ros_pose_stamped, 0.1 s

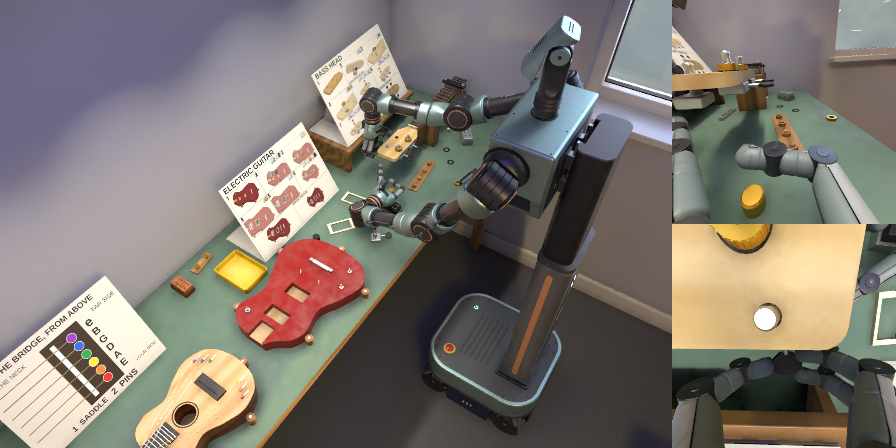R 654 -109 97, -4 -2 -100, -4 100 -2, 19, tips 0 -18 129, 12 18 130, -12 18 129. L 496 -53 73, -12 -99 -5, -99 12 -11, 55, tips 0 -28 107, 12 -100 131, -12 -100 131. Base. Camera -243 1240 1497, 43 -52 -74, -81 -59 -6
right_pose: {position: {x: 0.6541, y: -0.1086, z: 0.0970}, orientation: {x: 0.021, y: -1.000, z: 0.011, w: 0.018}}
right_gripper: {position: 0.0193}
right_thumb: {thumb_x: 0.0000, thumb_y: -0.0185, thumb_z: 0.1289}
right_index: {index_x: 0.0115, index_y: 0.0183, index_z: 0.1297}
right_middle: {middle_x: -0.0115, middle_y: 0.0176, middle_z: 0.1294}
left_pose: {position: {x: 0.4964, y: -0.0528, z: 0.0731}, orientation: {x: 0.452, y: -0.567, z: 0.485, w: 0.490}}
left_gripper: {position: 0.0552}
left_thumb: {thumb_x: 0.0000, thumb_y: -0.0279, thumb_z: 0.1073}
left_index: {index_x: 0.0115, index_y: -0.1004, index_z: 0.1312}
left_middle: {middle_x: -0.0115, middle_y: -0.1000, middle_z: 0.1313}
base: {forward: 0.0000, left: 0.0000, turn_left: 0.000}

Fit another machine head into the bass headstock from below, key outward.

right_pose: {position: {x: 0.6540, y: -0.1104, z: 0.1006}, orientation: {x: 0.004, y: -1.000, z: 0.010, w: 0.019}}
right_gripper: {position: 0.0043}
right_thumb: {thumb_x: 0.0000, thumb_y: -0.0065, thumb_z: 0.1227}
right_index: {index_x: 0.0115, index_y: 0.0071, index_z: 0.1244}
right_middle: {middle_x: -0.0115, middle_y: 0.0085, middle_z: 0.1254}
left_pose: {position: {x: 0.4964, y: -0.0527, z: 0.0731}, orientation: {x: 0.451, y: -0.567, z: 0.485, w: 0.490}}
left_gripper: {position: 0.0554}
left_thumb: {thumb_x: 0.0000, thumb_y: -0.0280, thumb_z: 0.1073}
left_index: {index_x: 0.0115, index_y: -0.1002, index_z: 0.1306}
left_middle: {middle_x: -0.0115, middle_y: -0.1002, middle_z: 0.1311}
base: {forward: 0.0000, left: 0.0001, turn_left: 0.000}
